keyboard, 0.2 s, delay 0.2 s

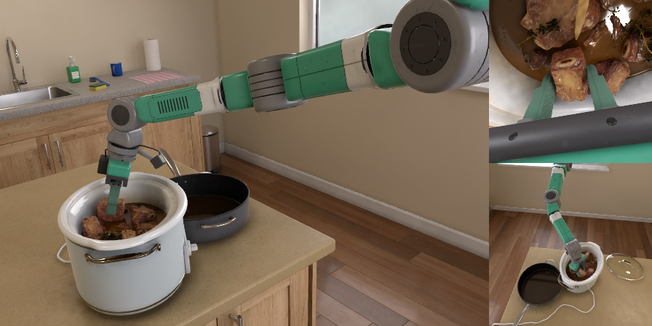R -328 477 962, -30 95 -7, 18 -1 -98, 40. Base. Camera 640, -2 37 93, 100 4 0

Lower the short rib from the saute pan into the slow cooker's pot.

> f2 x5
